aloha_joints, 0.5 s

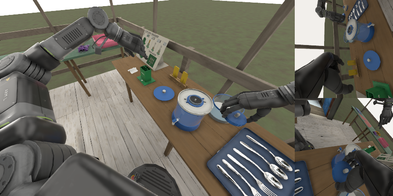R joints 103 60 -92 102 125 -71 -54, 423 -202 223, 0 0 -100, -5 100 0, 67, tips 15 8 124, 21 89 126, 4 90 125, -12 84 121, -27 86 109. L joints 105 65 -83 91 118 -62 -80, 549 287 332, 60 -3 -80, 4 100 0, 45, tips 15 -6 125, 15 -87 126, 6 -44 74, -10 -41 65, -22 -39 60. Torso joints 268. Base. Head 24 45. Camera 96 33 575, 60 29 -75, 40 -91 -3
[1.840, 1.126, -1.443, 1.581, 2.065, -1.089, -1.397, 0.46, 0.015, -0.006, 0.125, 0.015, -0.087, 0.126, 0.006, -0.044, 0.074, -0.010, -0.041, 0.065, -0.022, -0.039, 0.060, 1.791, 1.040, -1.612, 1.787, 2.179, -1.246, -0.939, 0.70, 0.015, 0.008, 0.124, 0.021, 0.089, 0.126, 0.004, 0.090, 0.125, -0.012, 0.084, 0.121, -0.027, 0.086, 0.109, 0.268, 0.000, 0.000, 0.000, 0.417, 0.786]

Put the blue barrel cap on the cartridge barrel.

[1.841, 1.127, -1.442, 1.583, 2.066, -1.090, -1.397, 0.46, 0.015, -0.006, 0.125, 0.015, -0.088, 0.126, 0.006, -0.044, 0.074, -0.010, -0.041, 0.065, -0.022, -0.039, 0.060, 1.777, 0.610, -1.575, 1.425, 2.278, -1.424, -1.205, 0.54, 0.015, 0.027, 0.122, 0.020, 0.079, 0.126, 0.004, 0.082, 0.124, -0.012, 0.082, 0.121, -0.027, 0.086, 0.109, 0.268, 0.000, 0.000, 0.000, 0.417, 0.786]
